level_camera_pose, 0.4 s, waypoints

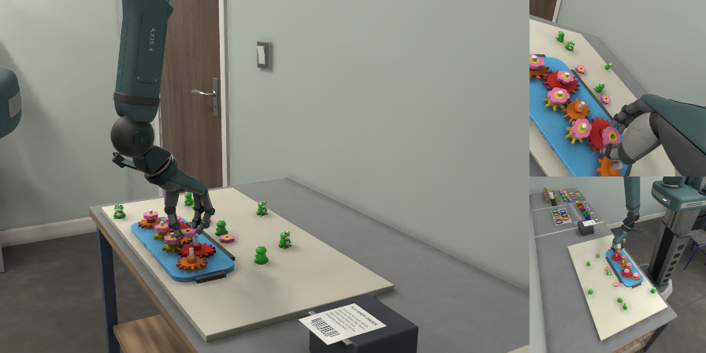R -154 415 1096, 1 100 0, 79 0 62, 28, tips 15 24 125, 24 66 126, 6 67 125. Base. Camera 503, 0 27 96, 100 0 0
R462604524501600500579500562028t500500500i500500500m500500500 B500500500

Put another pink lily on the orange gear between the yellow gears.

R454604542500600500568500574013t502512497i499492498m500497499
